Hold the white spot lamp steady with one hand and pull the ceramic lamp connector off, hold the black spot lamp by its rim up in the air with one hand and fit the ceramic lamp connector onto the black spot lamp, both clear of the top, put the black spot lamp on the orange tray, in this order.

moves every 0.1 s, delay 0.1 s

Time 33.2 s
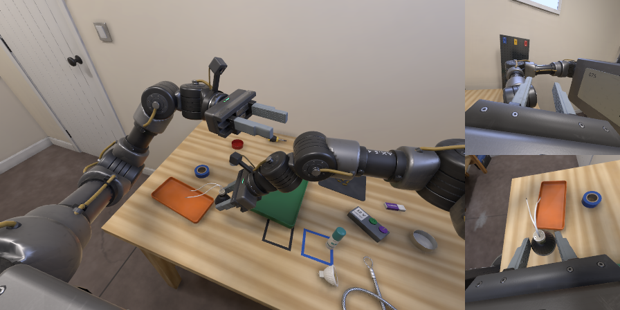C541 R485620338434572519526499596049e593559305 L517546323576490436437511423042e420593341

R453523526500513502500
R455526525500512502500
R462529521501511501500
R471530515501509501500
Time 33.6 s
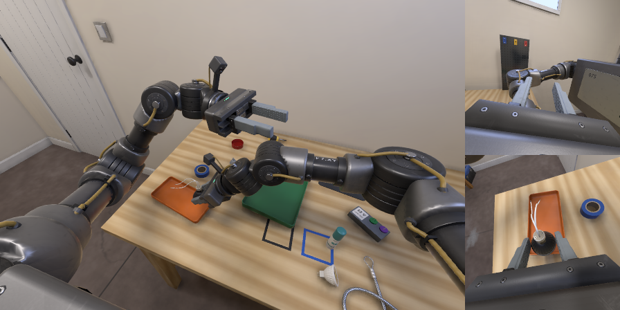C541 R465630349436571531544500590049e568569310 L517545323576490436437511423042e421593341

R483528510
R492524506e486514497
R498514503
R499506500
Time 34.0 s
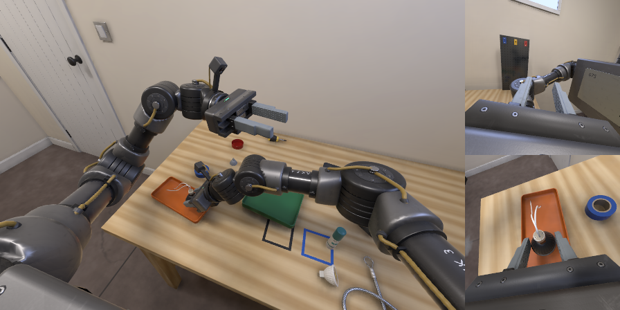C541 R460640352437570534547500588049e562576309 L517546323576490436437511423042e420593341

hold
hold
hold
hold
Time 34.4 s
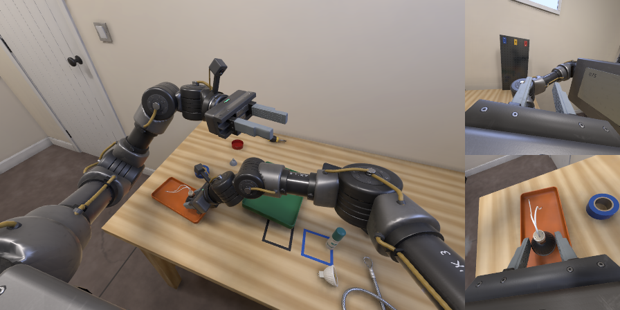C541 R460640352437570534547499588049e562576309 L517546323576490436437511423042e420594341

hold
hold
R500501500
R501506500
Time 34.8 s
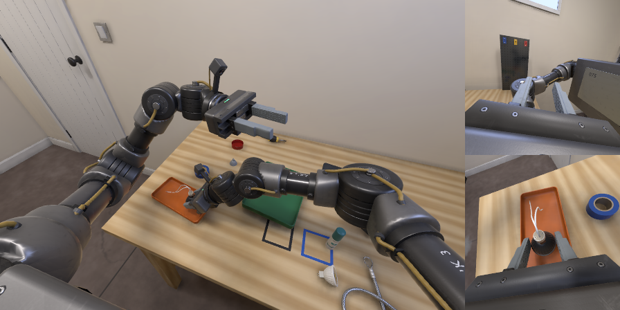C541 R460640352437570534547499588049e562576309 L517546323576490436437511423042e420594341

R501511500
R501514500
R501513500
R501510500
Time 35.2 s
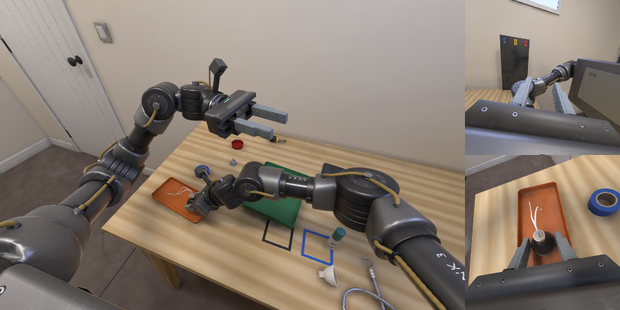C541 R461645352437570534547499588049e561579308 L517546323576490436437511423042e420594341

R500507500500500500513
R500504500
hold
hold
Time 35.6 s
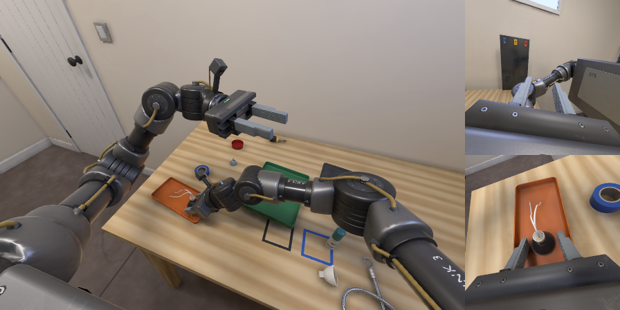C541 R461647352437570534547500588062e561581308 L517546323576490436437511423042e420594341

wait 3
R505490497
R511480494
R519470491e526480504
R525468487e531478503
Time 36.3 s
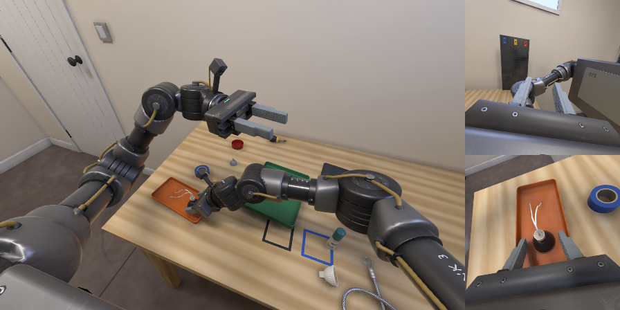C541 R463644351437570534547500588062e564579308 L517546323576490436437511423042e421594341

R529467484e535477501
R530469483e534477499
R528473485
R525477487
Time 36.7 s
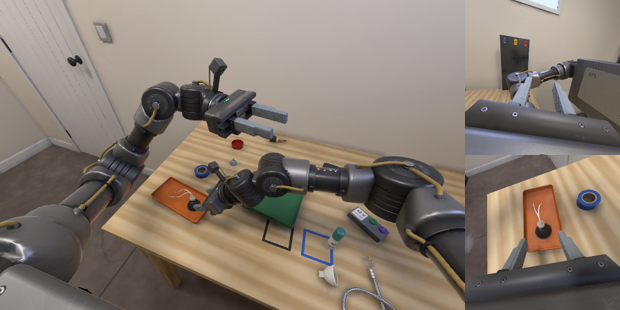C541 R473631345438570534548499588062e577571308 L517546323576490436437511423042e420593341

R519484490
R514489492
R507494495
hold
